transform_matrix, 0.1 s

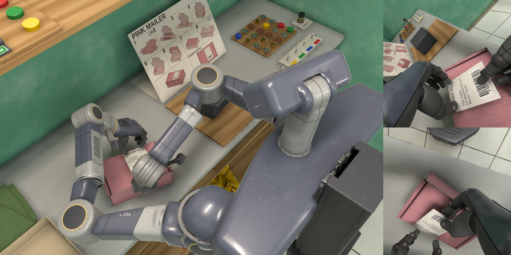R 439 112 99, 84 -34 -42, -39 15 -91, 0, tips 15 41 124, 23 52 125, 7 52 125, -10 43 56, -22 42 50. L 514 82 107, 1 3 -100, 20 98 3, 39, tips 15 -20 124, 21 -74 126, 4 -74 126, -12 -75 122, -27 -76 109. Base. Camera -130 490 1117, 43 -46 -78, -74 -68 -1
right matrix: -0.369 -0.394 0.842 0.439 -0.929 0.151 -0.337 0.112 0.005 -0.907 -0.422 0.099; gripper: 0.000; thumb: 0.015 0.041 0.124; index: 0.023 0.052 0.125; middle: 0.007 0.052 0.125; ring: -0.010 0.043 0.056; little: -0.022 0.042 0.050
left matrix: -0.980 0.201 0.007 0.514 0.201 0.979 0.031 0.082 -0.001 0.032 -0.999 0.107; gripper: 0.039; thumb: 0.015 -0.020 0.124; index: 0.021 -0.074 0.126; middle: 0.004 -0.074 0.126; ring: -0.012 -0.075 0.122; little: -0.027 -0.076 0.109
base: 0.000 0.000 0.000

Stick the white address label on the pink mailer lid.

right matrix: -0.369 -0.394 0.842 0.433 -0.930 0.151 -0.336 0.115 0.006 -0.907 -0.422 0.099; thumb: 0.015 0.053 0.119; index: 0.022 0.045 0.123; middle: 0.006 0.046 0.122; little: -0.021 0.042 0.051
left matrix: -0.980 0.201 0.007 0.513 0.201 0.979 0.031 0.083 -0.001 0.032 -0.999 0.099; index: 0.021 -0.073 0.126
